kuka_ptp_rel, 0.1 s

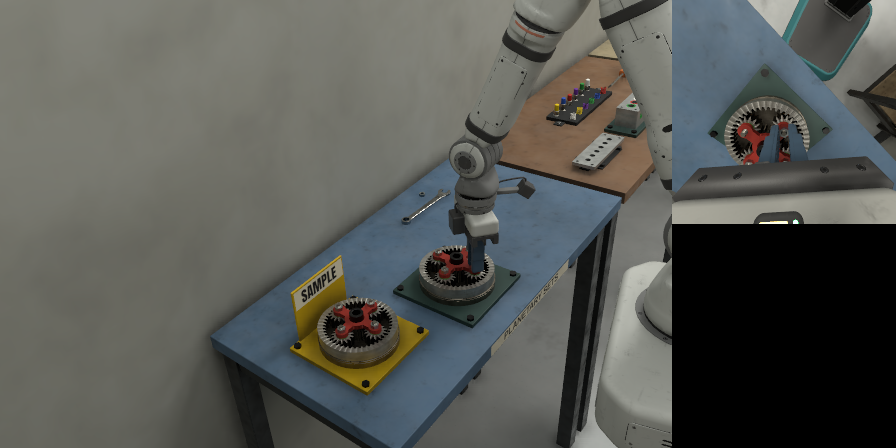R joints 11 22 135 0 23 135, 417 -72 74, -1 0 -100, -55 83 1, 12. Torso joints 538. Base. Camera 143 881 814, 42 -73 -54, -89 -44 -11

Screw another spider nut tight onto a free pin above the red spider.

PTP_REL {A1 0.04, A2 -0.01, A3 0.04, A4 0.15, A5 -0.07, A6 10.30}
GRIP(27.1)
